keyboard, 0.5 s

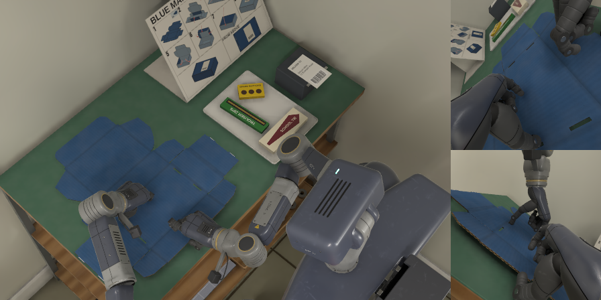R -90 1584 693, -42 87 26, -74 -49 46, 26, tips 16 18 106, 16 75 108, 6 44 74, -10 40 66, -21 39 59. L -212 1589 770, -6 99 9, -66 2 -75, 53, tips 11 -1 124, 12 -94 125, 6 -44 68, -10 -42 60, -21 -41 54. Base. Camera 1604, 2 85 52, 100 -2 0

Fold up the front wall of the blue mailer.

R> a24 r28 w27 k3 l4 x7 L> x1 thumb 0 3 0 index 0 -1 0 middle 0 0 3 ring 0 0 3 little 0 1 3
